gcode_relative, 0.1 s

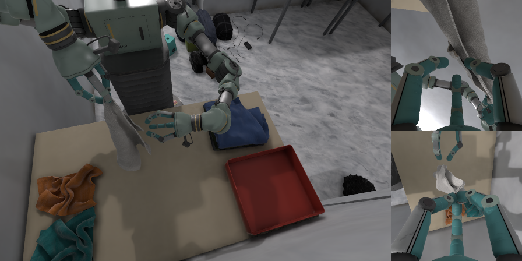R 538 -80 469, 30 19 -94, 82 -56 15, 2, tips 0 -6 146, 9 2 143, -9 6 145. L 550 8 281, -23 -96 -17, 97 -24 0, 30, tips 0 23 147, 21 -12 147, -20 -11 147. Base. Camera 886 49 897, -41 16 -90, 27 96 5

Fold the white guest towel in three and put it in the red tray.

T1 G91 G1 X0.0 Y0.0 Z0.0 A0.0 B0.0 C0.0 S23.9
T2 G91 G1 X-0.9 Y-4.3 Z-0.1 A0.0 B0.0 C0.0 S18.2
T2 M100 (thumb) 0.0 -0.9 0.0
T2 M100 (index) -0.9 0.7 0.0
